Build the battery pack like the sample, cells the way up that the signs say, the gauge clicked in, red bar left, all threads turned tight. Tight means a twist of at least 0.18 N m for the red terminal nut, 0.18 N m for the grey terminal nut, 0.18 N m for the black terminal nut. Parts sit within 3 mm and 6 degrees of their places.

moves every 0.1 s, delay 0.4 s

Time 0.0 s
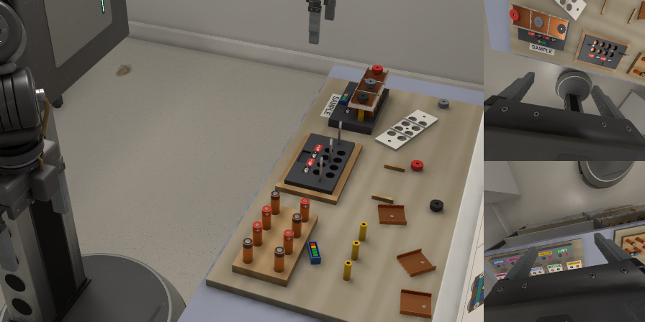C537 R429667427500600500536500593110e370580440 L541674595500600500464500407110e512592648

hold
B505500505
B518500518
B534501534
R507501500 L506504501 B546502546
R510502500 B551502551
B550502549
B542502541
B526501527
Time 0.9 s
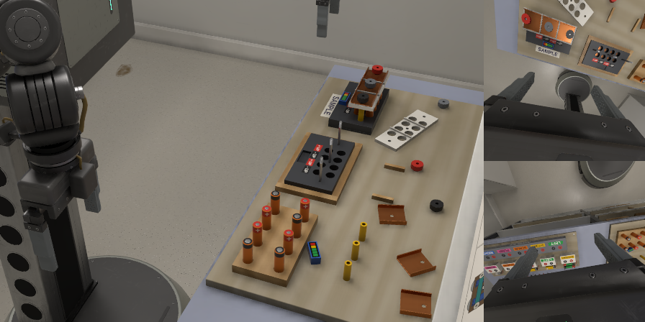C537 R447667427501600500529500596110e384580437 L547672602501600500470500405110e515592652

R493498500
R492498499 L494496498
hold
hold
hold
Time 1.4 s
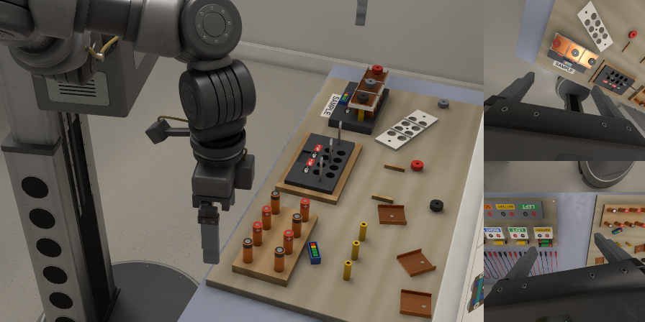C537 R492668431499600500515500599110e429580431 L566675619499600500484500401110e524592664

hold
hold
hold
hold
hold
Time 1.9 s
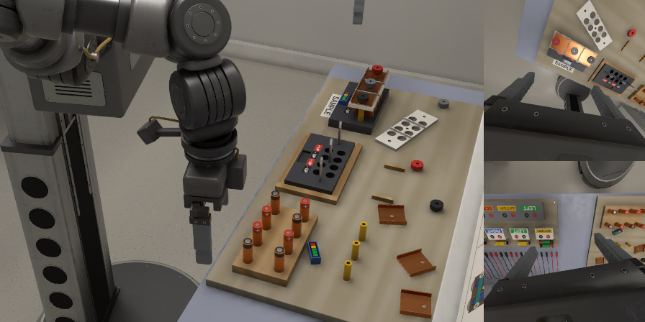C537 R490667431500600500516500599110e429580431 L564674618500600500484500401110e524592664

hold
hold
R499500500
R496501499501500499500
R494503497503499499500
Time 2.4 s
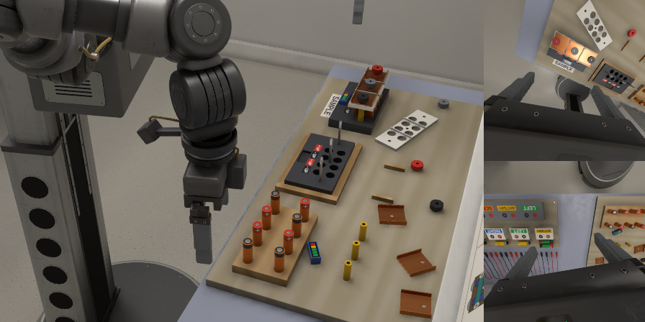C537 R489667431500600500516500599110e429580431 L564673618500600500484500401110e524592664

R492506497505499499500
R491508496506499498500
R489510497508498497500
R488513498509497497500
R487516501511495496500
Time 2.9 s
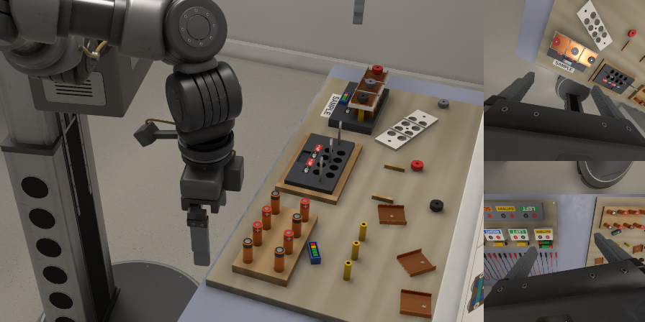C537 R488668430501600502515497599110e427581430 L564674619500600500484500401110e524592664

R489519503512494495500
R491522507514493494500
R493526512516491493500e483544483
R497528518517489492500e486551482
R501529524517486491500e493555483
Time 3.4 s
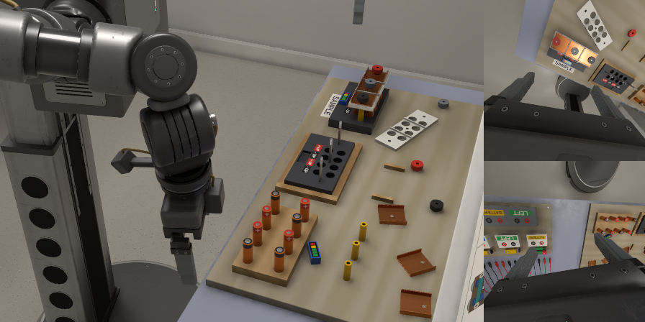C537 R483674430506598517509482598110e418590424 L564674618500600500484500401110e524592664

R506529530518484490500e499556485
R512528537518481489500e509557487
R517525544518479487500e517558490
R521521550518477486500
R524516555518474484500e535554496
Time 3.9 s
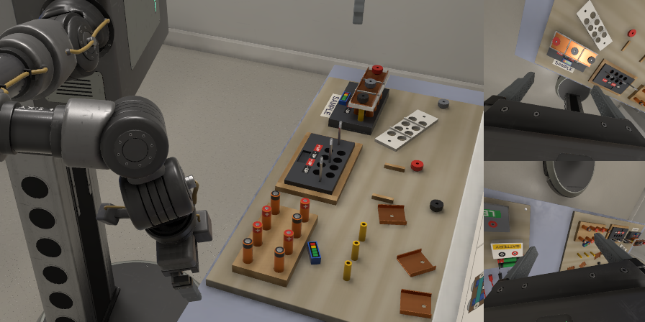C537 R481687437513588545488456589110e410612416 L564673618500600500484500401110e524592664

R525511559517472484500e544547501
R527505561515471483500e553539504
R527500563513469482500e560532509
R526497562511469481500e565523512
R526496559509469481500e568513517
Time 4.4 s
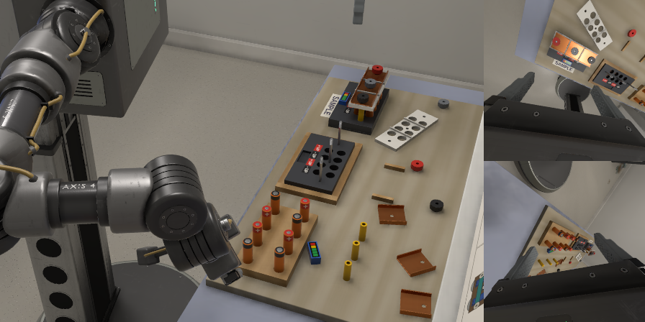C537 R490698460508567574446441560110e420640412 L564673618500600500484500401110e524592664

R524494556507469481500e570502521
R522493552504469481500e571491525
R521494547501470481500e568482529
R526500539496473480500e565474532
R533507531491476479500e559466537
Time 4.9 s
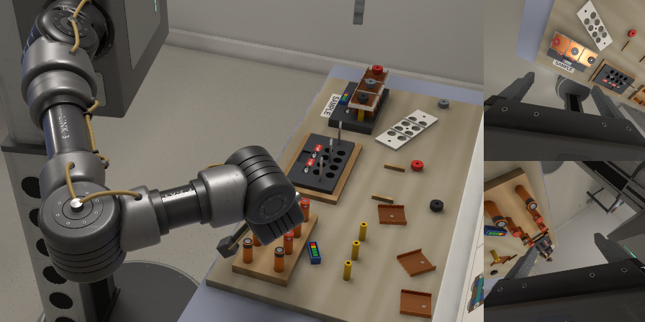C537 R503698490484553583411457510110e449654416 L564674618500600500484500401110e524592664

R538511522488478478500e555462539
R541510514486480477500e545457540
R541507506484481478500e538454539
R540503499482482479500e531455539
R539498494482482480500e525455539
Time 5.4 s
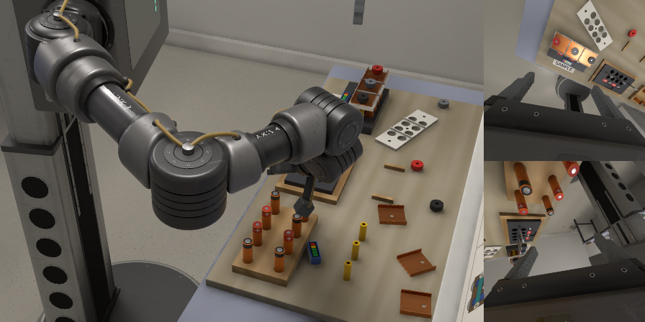C537 R517698509466565568407486467110e482645430 L564674619500600500484500401110e524592664

R538494490482484482500e519456538
R537490486483485483500e513458535
R534487485483487485500e509462533
R531485484485489486500e505467528
R527484485486491488500e503471525
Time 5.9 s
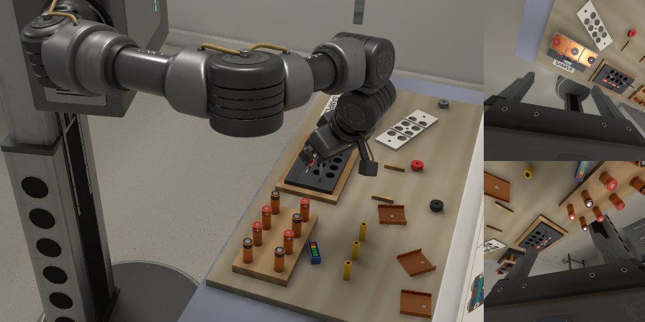C537 R536700510477590537421504439110e500624450 L564674619500600500484500401110e524592664

R523485486488492491500e501477521
R518486489490494493500e501482518
R513489492493496495500e500488512
R508493495496498496500e499491507
hold
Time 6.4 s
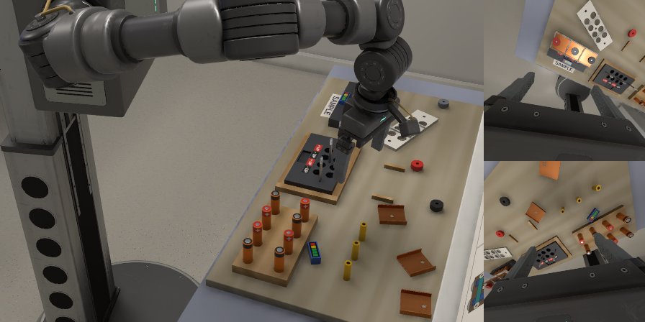C537 R552693503494599509435503424110e505606465 L564674619500600500484500401110e524592664

hold
hold
hold
R499512500500499500460
R499526499500499500460
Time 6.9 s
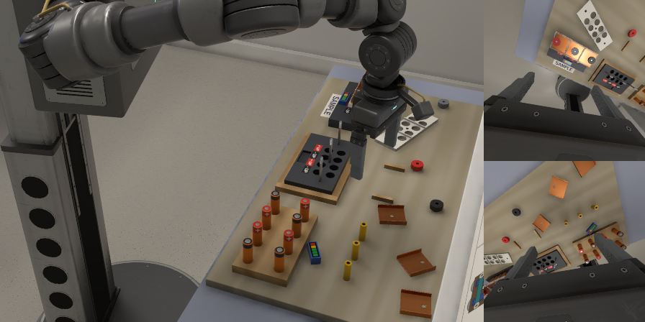C537 R557689500500600500439500421110e505600471 L564674619500600500484500401110e524592664

R498545498500500501460
R499556497500500500460
R499558497500500500460
R499550498500500500460
R499536499500500500469
R499524500
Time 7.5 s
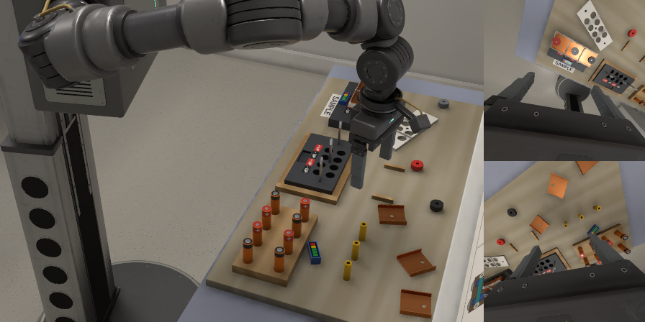C537 R556698500500600500440500420087e507606470 L564674619500600500484500401110e524592664

R499512500
hold
hold
hold
R500508500
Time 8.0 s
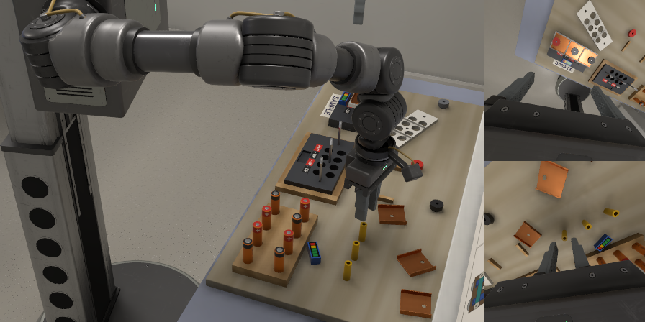C537 R556720499499600500440500420027e511620469 L564674618500600500484500401110e524592664

R499517500e502516498
R499520500e502518498
R500516500500500500482e502515500
R500509500
R500504500
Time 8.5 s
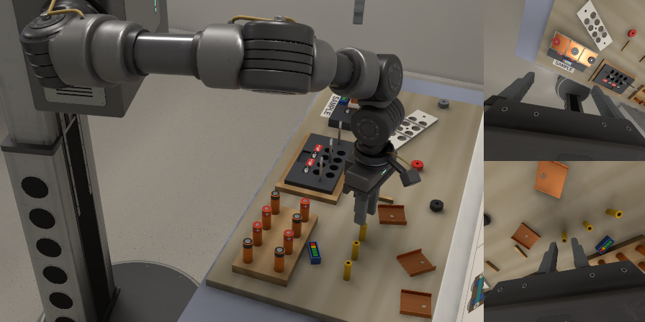C537 R556723499500600500440500420027e511622469 L564674619500600500484500401110e524592664

hold
R500500500500500500497
hold
R500500500500500500497
R500500500500500500497
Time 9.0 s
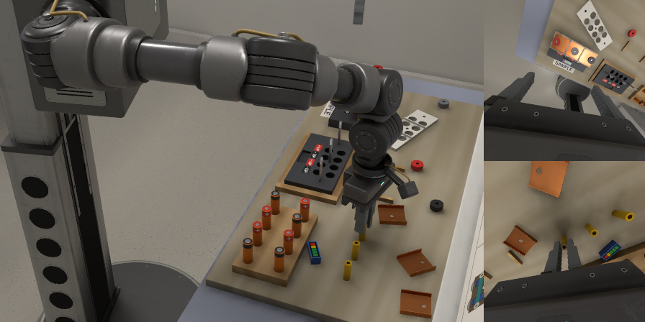C537 R556728499499600500440500420012e512628469 L564674619500600500484500401110e524592664

R500500500500500500497
R499500500500500500497
R499500500500500500497
R500500500500500500497
R500500500500500500497
R500499500500500500497
R499489500500500500497
R499477503
R497471516
R494471531
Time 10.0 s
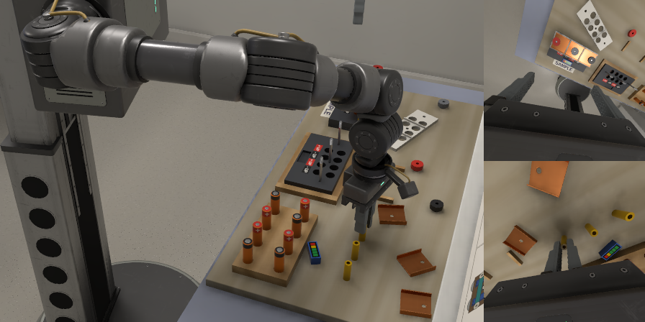C537 R556728499499600500440500420011e512628469 L564674618500600500484500401110e524592664

R490474547500500500500
R489475557
R487477562
R487476562e508484541
R487477561e506483543
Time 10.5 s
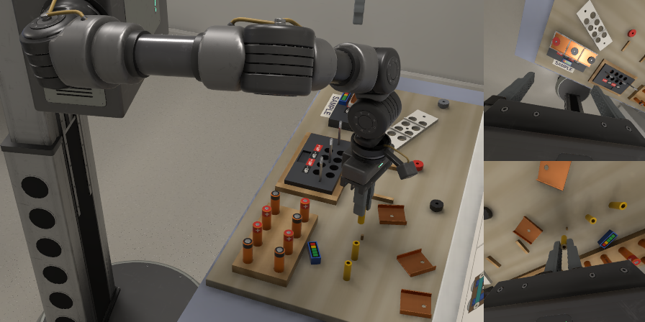C537 R554719504500600500440500420011e512622470 L564674618500600500484500401110e524592664

R487477560
R488480553
R491486544
R494497530
R496508518
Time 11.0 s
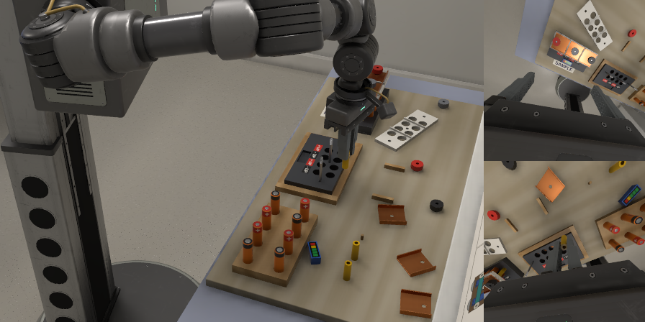C537 R549707533500600500440500420011e515614487 L564674618500600500484500401110e524592664

R498511508
R500509502
R500506500
R500504500
R500502500
